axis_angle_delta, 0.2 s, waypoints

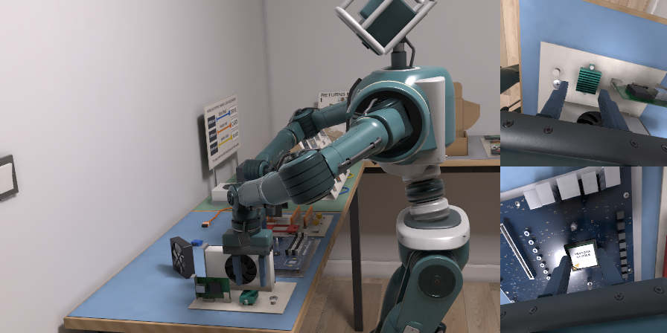R 431 -51 29, 0 1 -100, -1 -100 -1, 41. L 369 289 55, 0 -1 -100, 100 -1 0, 48. Base. Camera -23 1584 638, 27 -94 -22, -96 -26 -8

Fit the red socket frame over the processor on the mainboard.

right position: 0.0 -0.2 2.0; gripper: 5.0
base: 0.0 0.0 0.0
